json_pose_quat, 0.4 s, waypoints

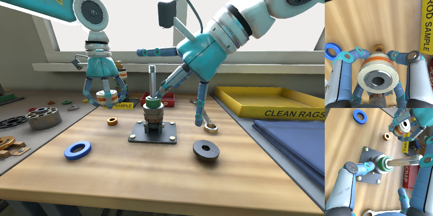R 419 -3 139, 31 62 -72, 89 -45 0, 74, tips 0 -20 123, 97 0 108, 0 68 123, -97 0 108. L 508 172 80, -1 0 -100, 88 48 0, 48, tips 0 29 122, 31 0 122, 0 -32 123, -31 0 122. Base. Camera 170 1 210, 91 1 -41, 1 -100 0
{"right": {"position": [0.419, -0.003, 0.139], "rotation": [0.198, -0.788, -0.488, -0.321], "gripper": 0.074, "thumb": [0.000, -0.020, 0.123], "index": [0.097, 0.000, 0.108], "middle": [0.000, 0.068, 0.123], "ring": [-0.097, 0.000, 0.108]}, "left": {"position": [0.508, 0.172, 0.080], "rotation": [0.004, -0.512, -0.859, 0.000], "gripper": 0.048, "thumb": [0.000, 0.029, 0.122], "index": [0.031, 0.000, 0.122], "middle": [0.000, -0.032, 0.123], "ring": [-0.031, 0.000, 0.122]}, "base": [0.000, 0.000, 0.000]}

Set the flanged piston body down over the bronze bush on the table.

{"right": {"position": [0.429, 0.020, 0.104], "gripper": 0.075, "thumb": [0.000, -0.020, 0.124]}, "left": {"position": [0.509, 0.174, 0.045], "gripper": 0.033, "thumb": [0.000, -0.006, 0.099], "index": [-0.017, -0.002, 0.085], "middle": [0.000, 0.017, 0.083], "ring": [0.017, -0.002, 0.085]}}
